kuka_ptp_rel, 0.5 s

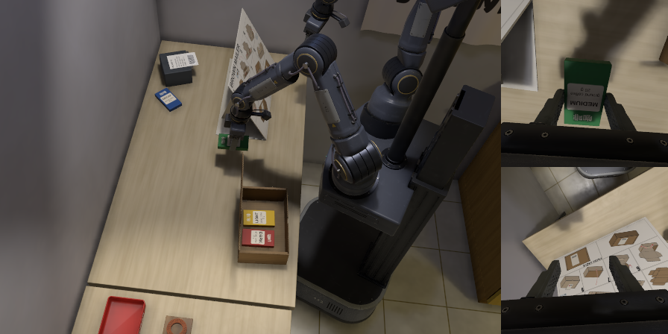R joints -31 6 -19 110 -22 63 21, 399 -200 318, 13 0 -99, 0 100 0, 70. L joints -33 46 -38 105 5 31 27, 482 180 121, 11 6 -99, -44 90 0, 57. Torso joints 553. Base. Camera -21 1144 1485, 24 -53 -81, -88 -48 6

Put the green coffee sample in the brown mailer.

R: PTP_REL {A1 0.05, A2 0.15, A3 -0.02, A4 -0.03, A5 0.04, A6 -0.11, A7 -0.04}
L: PTP_REL {A1 -11.39, A2 -10.17, A3 -7.34, A4 22.26, A5 -2.20, A6 -9.64, A7 2.82}
L: GRIP(53.8)
